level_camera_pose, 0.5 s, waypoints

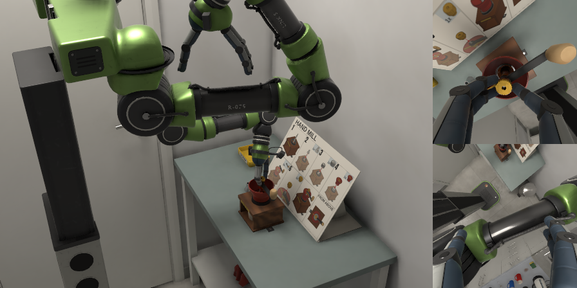R -20 478 1066, 5 100 3, 98 -4 -18, 126, tips 0 -75 146, 12 74 147, -12 74 147. L 119 1138 1547, 2 100 5, -30 6 -95, 21, tips 0 20 146, 12 -19 147, -12 -16 147. Base. Camera 2103, -2 54 84, 100 4 0
R495619517505600503598496482126t500500500i500500500m500500500 L530785637502600505470506405021t500500500i500500500m500500500 B500500500

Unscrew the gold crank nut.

R495619516505600503598496482126 L530784637497600505560505421002t500479490i500518492m500517492
